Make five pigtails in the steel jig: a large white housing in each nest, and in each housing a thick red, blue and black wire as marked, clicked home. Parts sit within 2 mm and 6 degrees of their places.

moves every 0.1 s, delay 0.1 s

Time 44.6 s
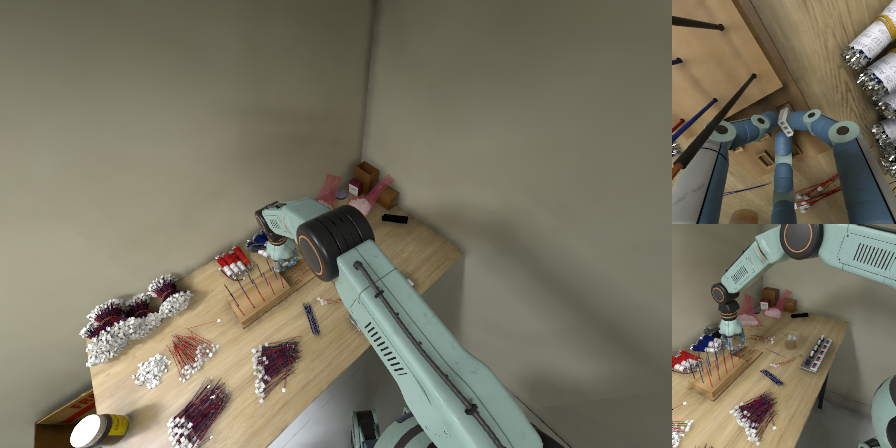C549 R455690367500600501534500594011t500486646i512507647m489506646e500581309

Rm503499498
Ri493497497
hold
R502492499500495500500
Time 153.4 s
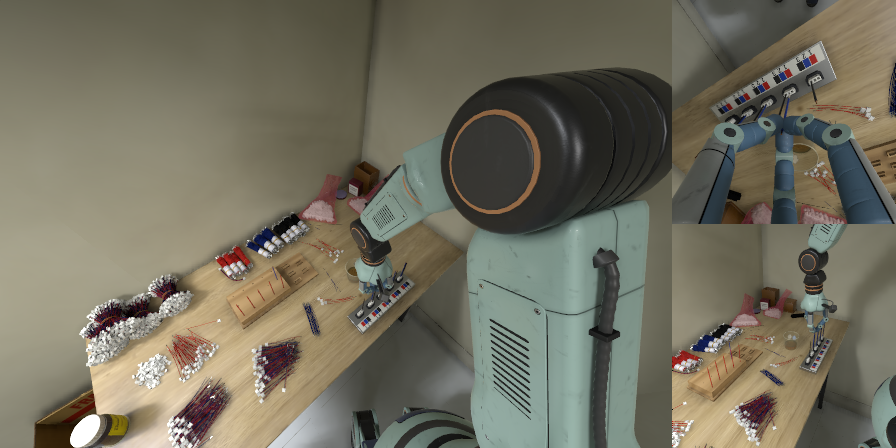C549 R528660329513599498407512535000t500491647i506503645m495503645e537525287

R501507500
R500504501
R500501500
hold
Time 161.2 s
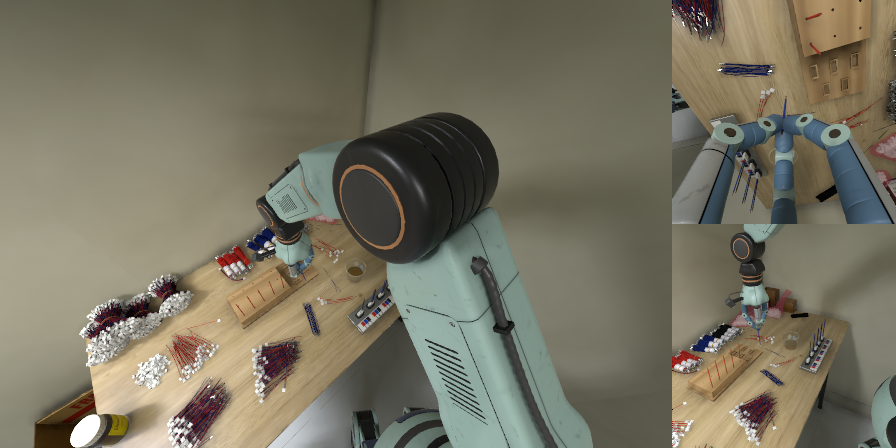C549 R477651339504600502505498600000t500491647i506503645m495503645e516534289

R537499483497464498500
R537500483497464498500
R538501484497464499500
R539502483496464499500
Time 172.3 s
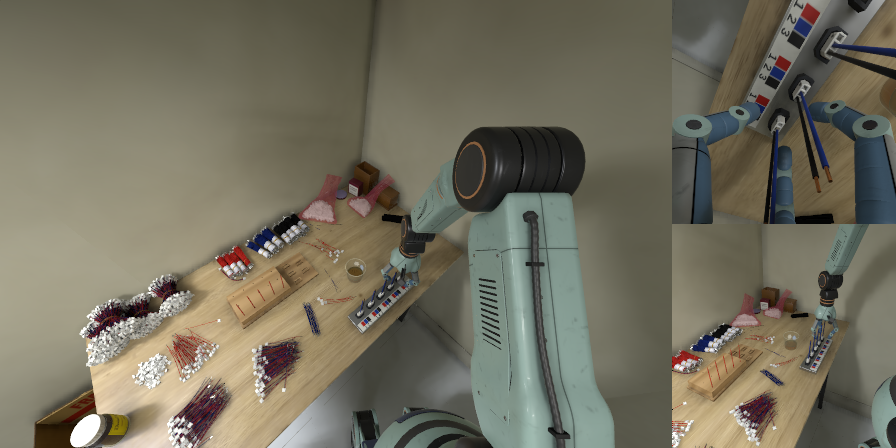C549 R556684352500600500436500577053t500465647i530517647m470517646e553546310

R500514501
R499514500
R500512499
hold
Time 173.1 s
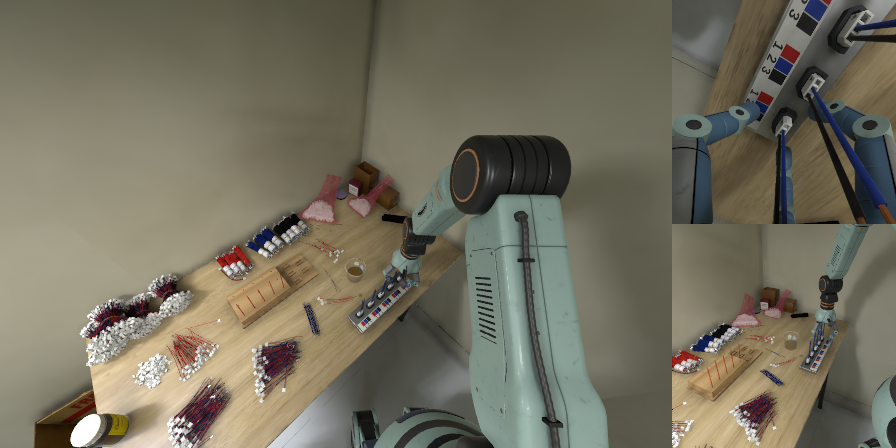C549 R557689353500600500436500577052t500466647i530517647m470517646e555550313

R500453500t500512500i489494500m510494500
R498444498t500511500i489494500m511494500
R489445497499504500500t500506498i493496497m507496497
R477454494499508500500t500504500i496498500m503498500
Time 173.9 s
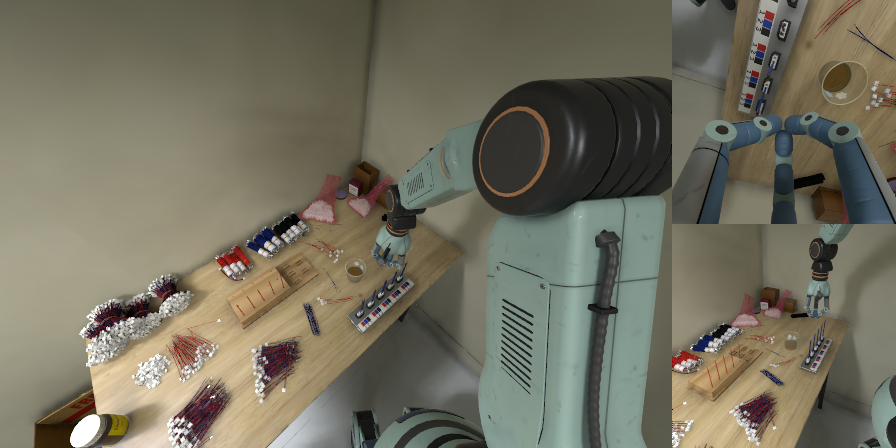C549 R537655348500600501455499589000t500491643i506503642m493503642e547528292

R441496484499521501500t500496502i504503503m496503503
R441497485500522501500t500502500i497498499m503498499
R440498484500523500500t500502500i496498499m504498499
R440499484500523500500t500496502i504503503m495503503
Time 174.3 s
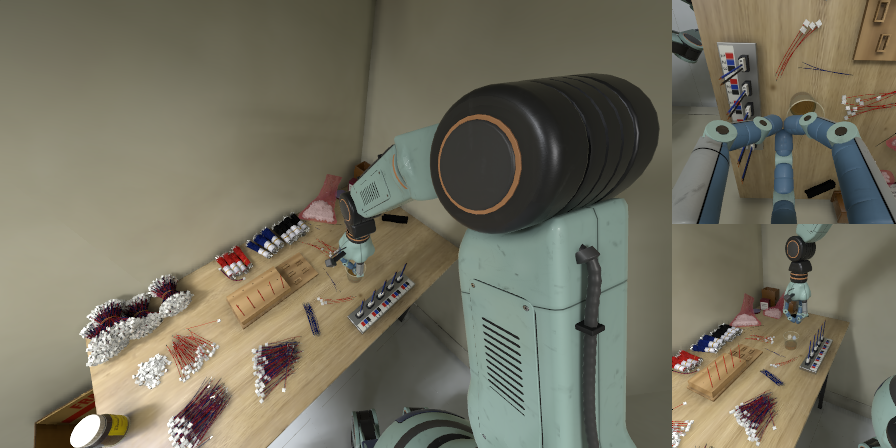C549 R511654341501600500486500599001t500490644i507504643m493504643e535526289

R440500485500523501500t500495503i506504504
R440501485500524501500
R441501484500524501500t500498501
R441501484500523501500
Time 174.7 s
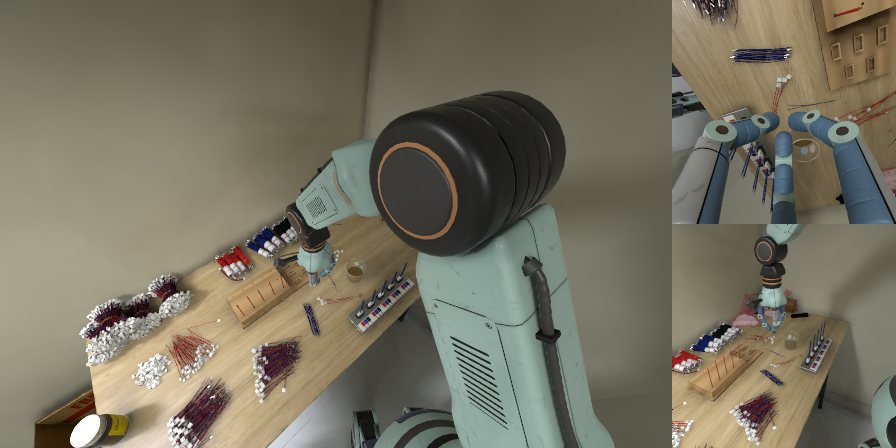C549 R484653334501600500521499598012t500486647i512507647m488507646e523529287

R441501485500522501500
R440502485500522501500
R440503484500522501500
R441504484500520501500
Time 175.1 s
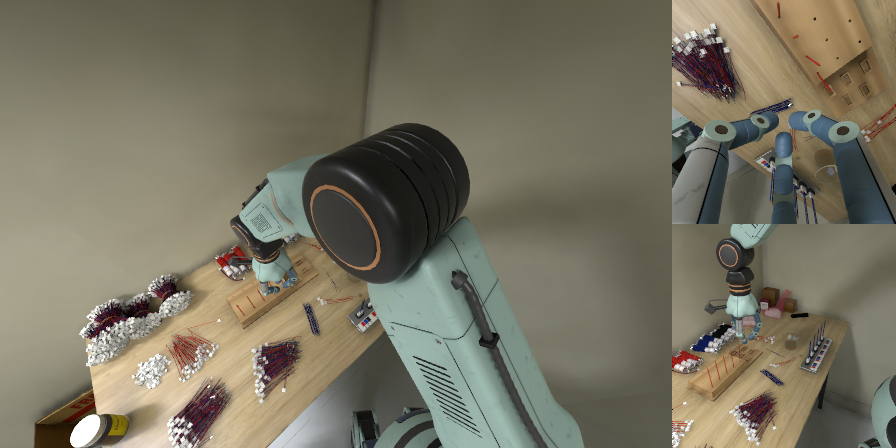C549 R458654327501600500553500585013t500485647i512507647m487507646e510534285

R444505485500518501500
R449506487500516501500
R460509490500512501500
R472510492500508501500
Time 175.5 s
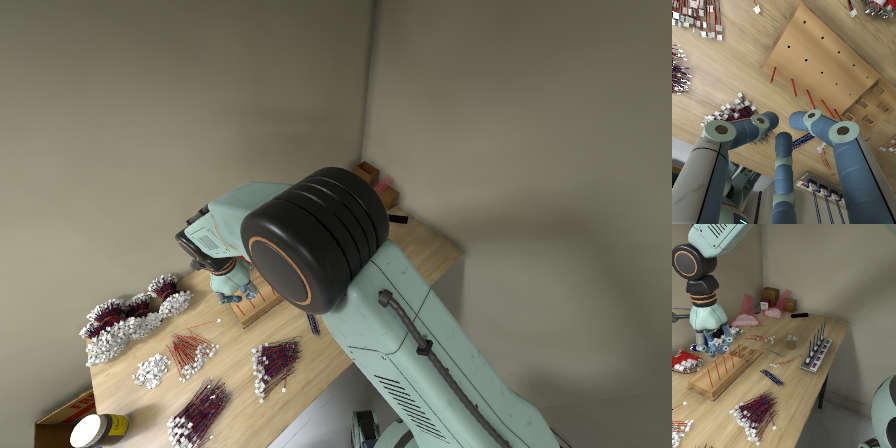C549 R435656321500600500573500568013t500485647i512507647m487507646e496544283

R486506496500504501500
R496502499
hold
R501500500500500500500
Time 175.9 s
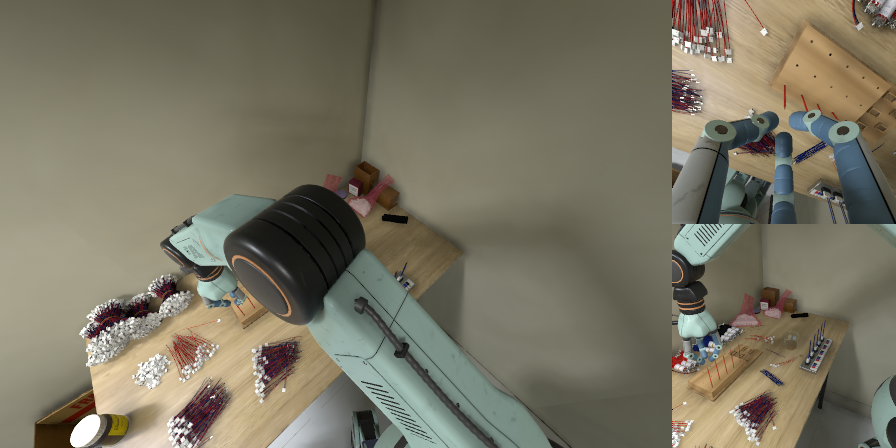C549 R429658320500600500576500565013t500485647i512507647m487507646e491548282

R500500500
hold
R500501501
R498506501502500498500
R496513501503500496500
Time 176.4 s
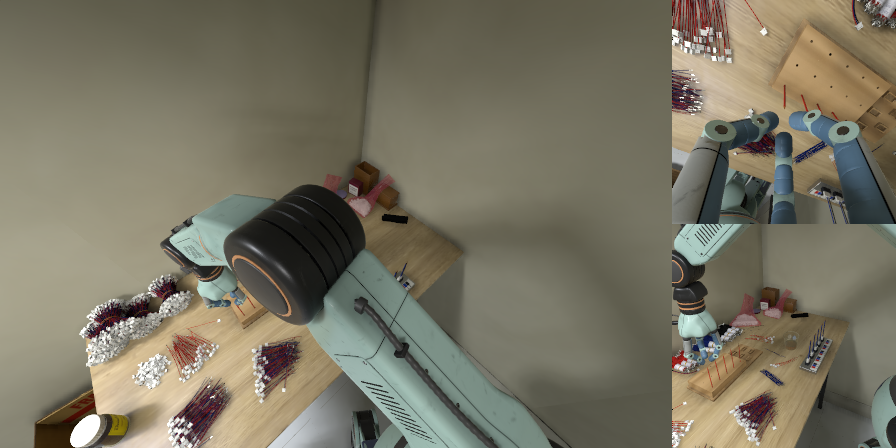C549 R429659320500600500576500564013t500485647i512507647m487507646e491549283

R497520501
R499524500
R501519501
R501512500
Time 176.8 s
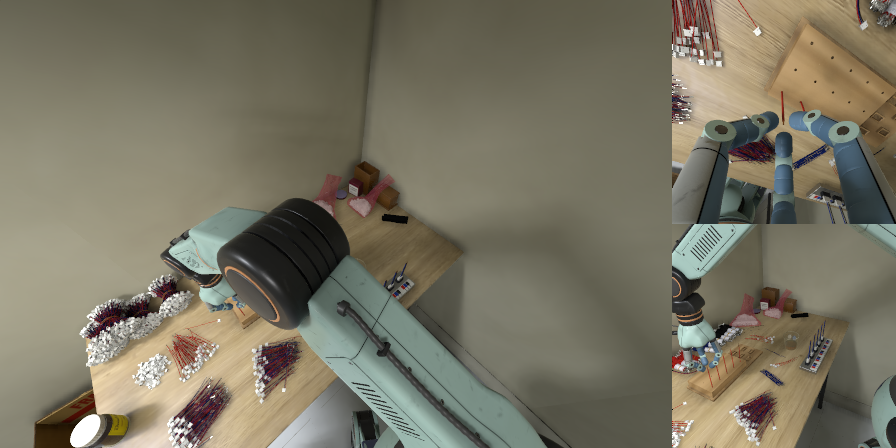C549 R428666320504600502576496564013t500485647i512507647m487507646e488554283

R500506500
hold
hold
hold
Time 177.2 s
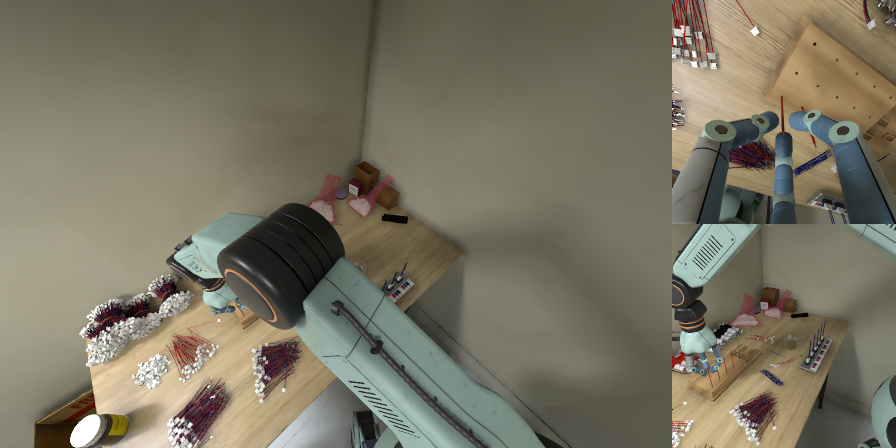C549 R428670320503600502576496564013t500485647i512507647m487507646e487556284

Rt500507500i493496498m507496499
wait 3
Ri497498499m504498499
Rt500502499i495497499m506497499
Ri494496499m507496498
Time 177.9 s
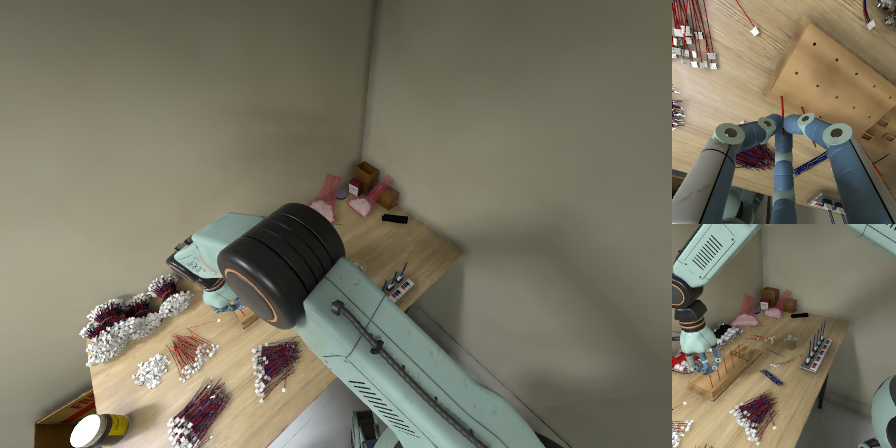C549 R428670320503600502576496564001t500491647i507504646m493504646e487556284

Rt500504498i493496498m508496497
Rt500505497i492496496m508496495
Rt500506496i493497495m507497495
hold
R500500500
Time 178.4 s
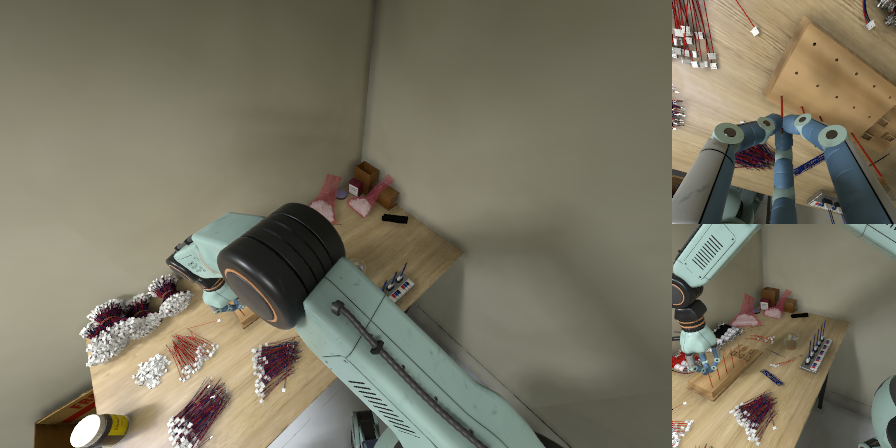C549 R428670320503600502576496564000t500491647i505503646m495503646e487556284

R500498500
R500488500
R500475500
R500460499500497500500
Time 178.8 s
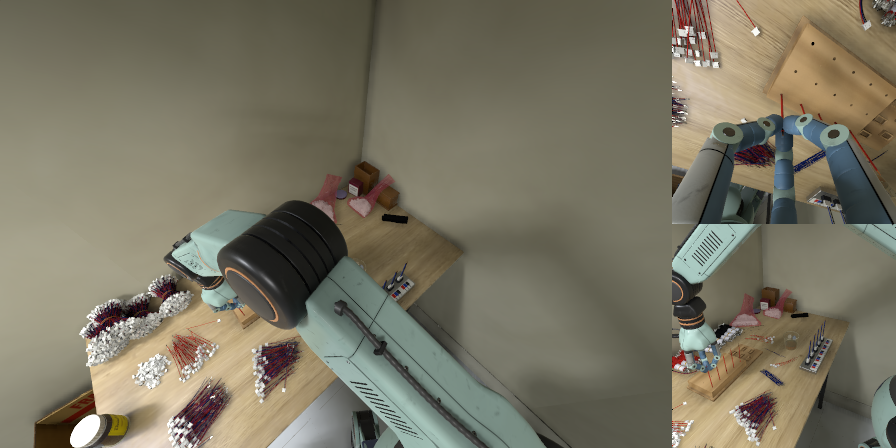C549 R428666320503600502576496564000t500491646i505503646m495503646e487555283

R501450499500494500500
R502443500499490499500
R505441501499486499500
R510442503499483499500
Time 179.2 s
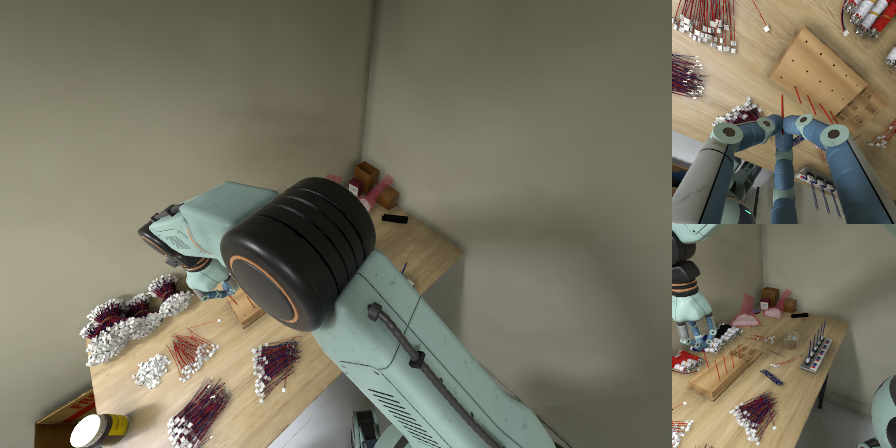C549 R429643320503600503568496573000t500491646i505503646m495503646e493544280

R519447504499482498500
R535466509498481498500
R551486513498480499500
R558496515498479499500
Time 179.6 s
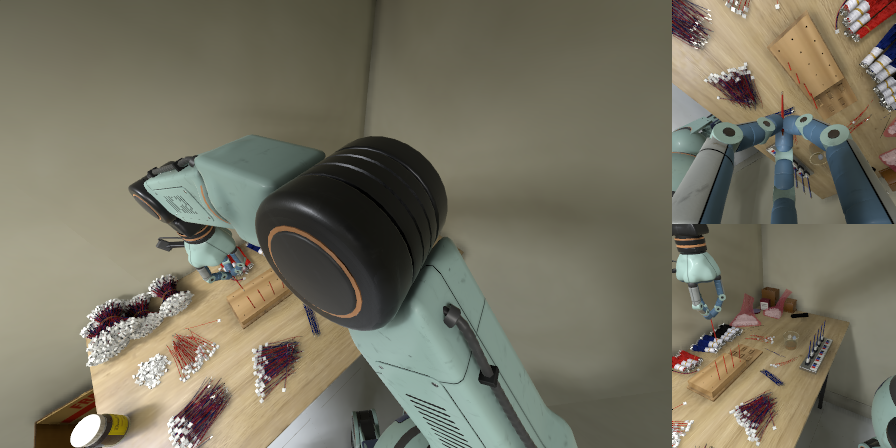C549 R441625323504600502545496589000t500491646i505503646m495503646e504533277

R559499515499479499500
R558500514499479499500
R558500514498478498500
R559500515498477498500
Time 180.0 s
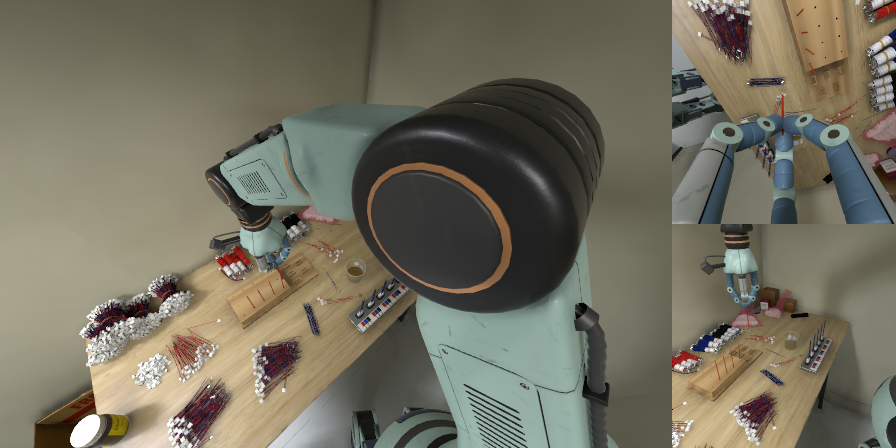C549 R470625330504600502510498600000t500491646i505503646m495503646e522522275

R560500515498477498500
R560500515499477499500
R559500515499477499500
R558500515498477498500
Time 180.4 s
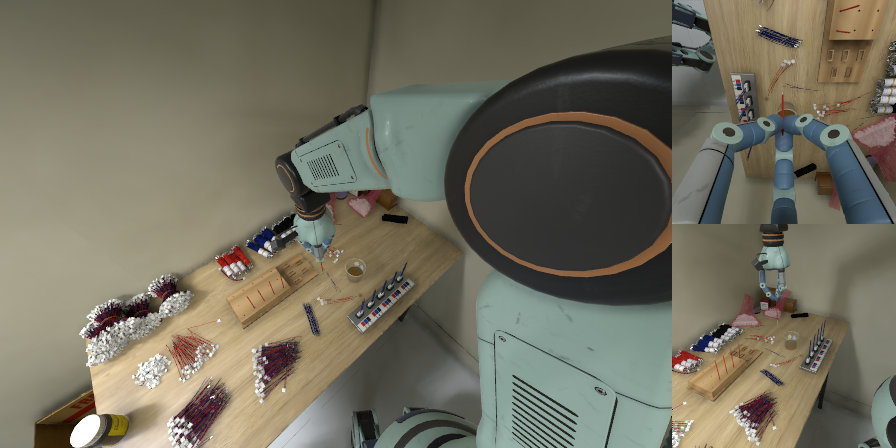C549 R493625336504600501479499598000t500491646i505503646m495503646e532518274

R559500515498477498500
R558500515498478499500
R558499515499478499500
R559500515499478498500
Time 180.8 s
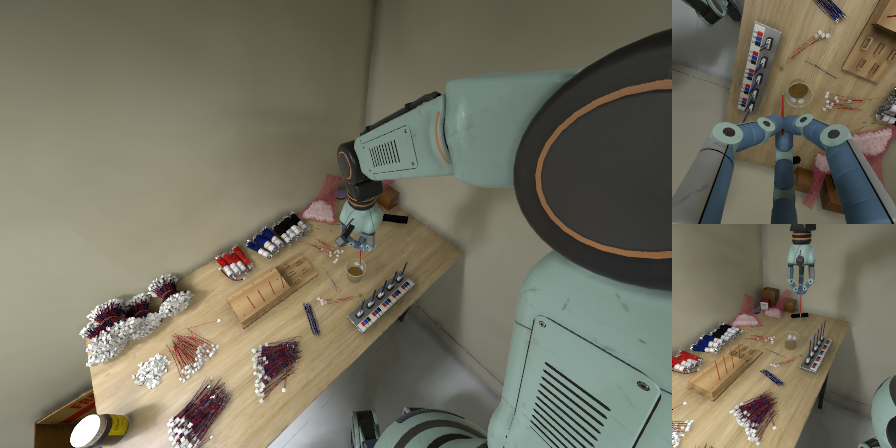C549 R519624342505600500447502585000t500491646i505503646m495503646e541516273

R559501515499479498500
R555507515498480499500
R551515514498480499500
R536534510499481499500
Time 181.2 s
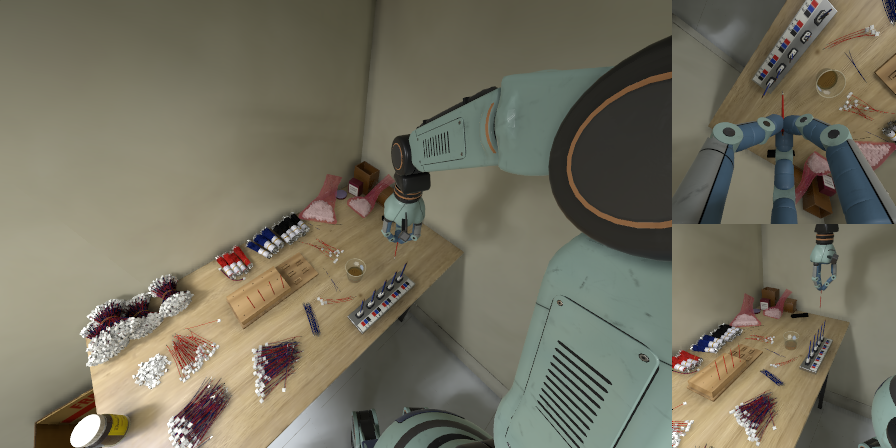C549 R544627348506600500423505564000t500491646i505503646m495503646e548516275

R519550506499482498500
R508556503499484498500
R503554502499486499500
R501544500500490500500
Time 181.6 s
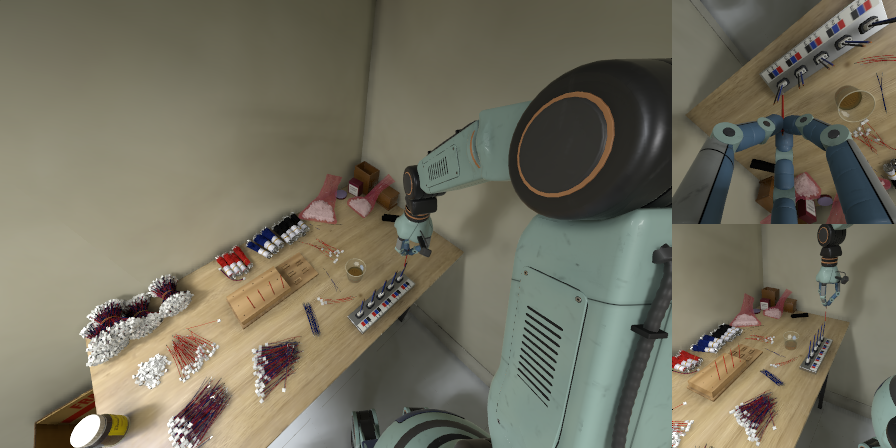C549 R553647350508600499409507542000t500491646i505503646m495503646e550523287

R500531500501495500500
R499516500
R499506500500499500500
hold
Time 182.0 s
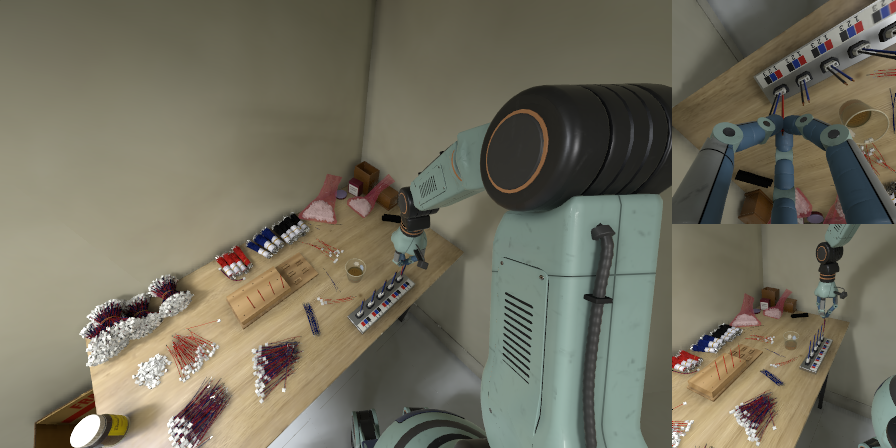C549 R553659350508600500407507535000t500491646i505503646m495503646e550529295

hold
R503502502501500503500
R506504503502500506500
R506505503502501504500
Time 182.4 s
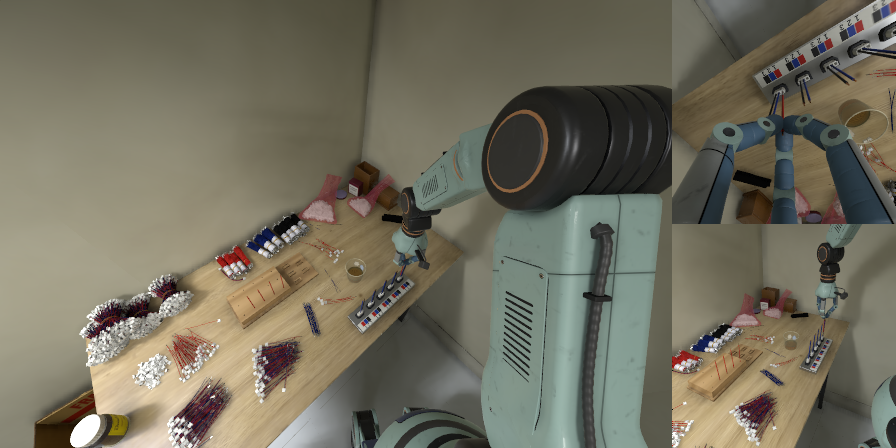C549 R554659351505600501406504535000t500491646i505503646m495503646e551530295

R503506501
R500507500
R500507500
R500504500
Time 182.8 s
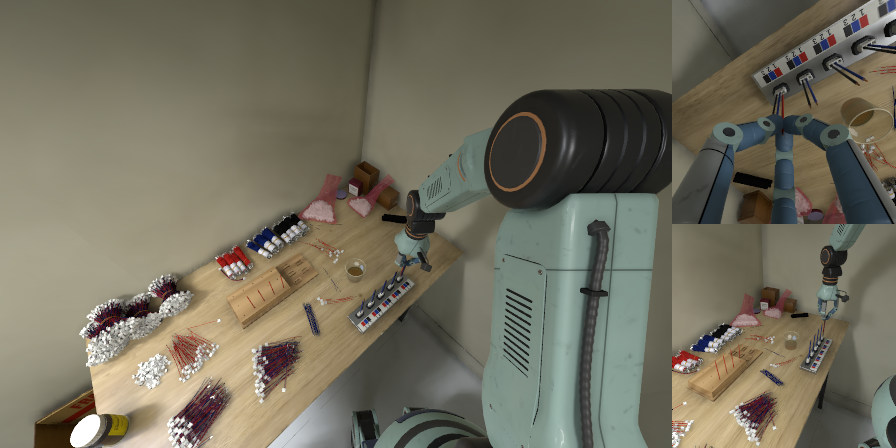C549 R555662351502600502407502535000t500491646i505503646m495503646e552531297

R500502500
hold
hold
R500502500
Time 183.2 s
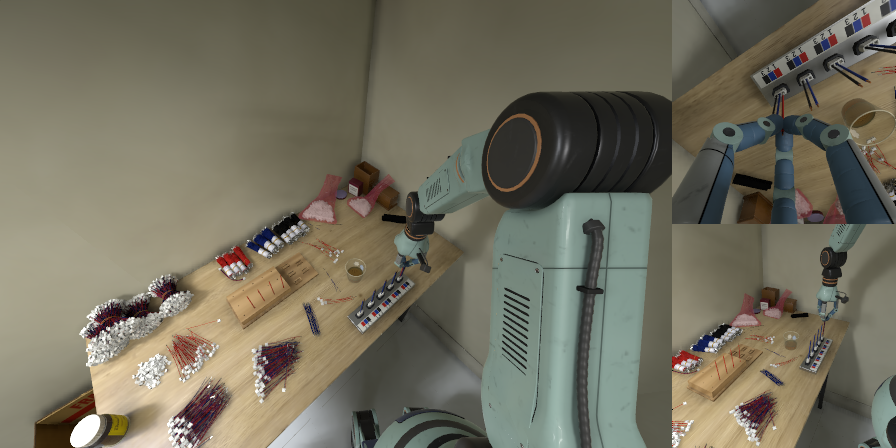C549 R555663351502600502407502535000t500491646i505503646m495503646e552532298

R500505500
R500507500
R500506500
R500505500
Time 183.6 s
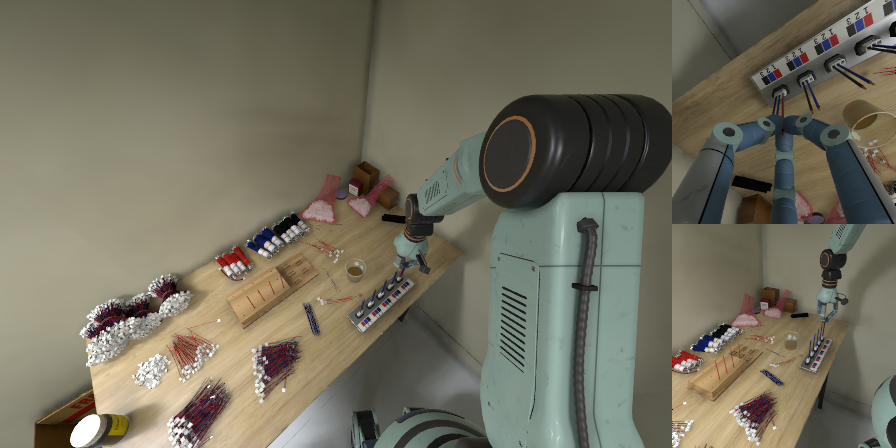C549 R555665351502600502407502535000t500491646i505503646m495503646e552533299

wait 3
Rt500501500i500500499m500499500
Rt500501500i501500500m499500500
Rt500498500i503501500m497501500
Rt500496500i504502500m496502500
